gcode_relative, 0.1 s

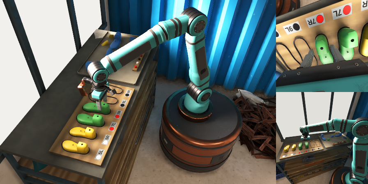R 538 524 69, 0 0 -100, -1 100 0, 57. Camera 61 1299 1025, 24 -68 -70, -94 -34 1

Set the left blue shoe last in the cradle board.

G91 G1 X4.9 Y-15.5 Z12.5 A0.0 B0.0 C1.3 S56.5
